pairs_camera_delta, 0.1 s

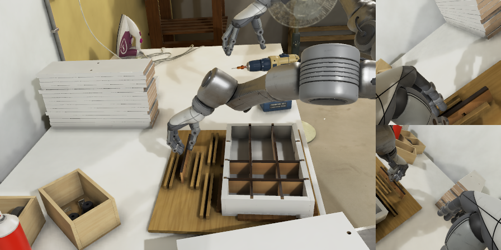R 193 -255 1203, 9 86 50, -99 15 -8, 104, tips 9 -10 133, 25 112 135, 7 113 135, -11 113 131. L -7 64 1089, 9 86 50, 99 -1 -16, 9, tips 17 -38 134, 24 -63 136, 7 -63 136, -11 -63 131. Base. Camera 676, -9 -86 -51

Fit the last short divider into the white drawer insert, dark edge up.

R: position x=+0 y=+0 z=+0 | L: position x=+2 y=+13 z=+8 grip=+1 thumb thumb_x=+0 thumb_y=+0 thumb_z=+0 index index_x=+0 index_y=-1 index_z=-1 middle middle_x=+0 middle_y=+0 middle_z=+0 ring ring_x=+0 ring_y=+0 ring_z=+0 | base forward=+0 left=+0 turn_left=+0.0
